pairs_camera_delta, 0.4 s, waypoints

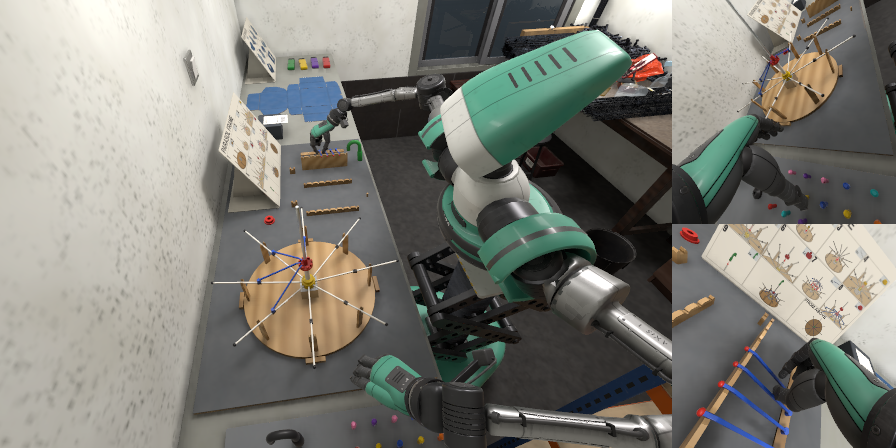R -69 -316 1360, -3 69 72, -99 8 -11, 4, tips 15 33 124, 15 60 126, 6 44 74, -10 40 66, -21 39 59. L 104 312 596, 2 69 72, 68 52 -52, 96, tips 15 12 123, 21 -106 124, 4 -106 125, -12 -107 122, -28 -104 102. Base. Camera 826, -2 -69 -73

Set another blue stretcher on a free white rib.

R: position x=+0 y=+2 z=+2 rotation rx=+0.1 ry=-0.4 rz=+0.0 grip=-4 thumb thumb_x=+0 thumb_y=+7 thumb_z=+0 index index_x=+1 index_y=-8 index_z=+0 middle middle_x=+0 middle_y=+0 middle_z=+0 ring ring_x=+0 ring_y=+0 ring_z=+0 little little_x=+0 little_y=+0 little_z=+0 | L: position x=+0 y=+0 z=+0 rotation rx=+0.0 ry=-0.8 rz=-0.2 | base forward=+0 left=+0 turn_left=+0.0
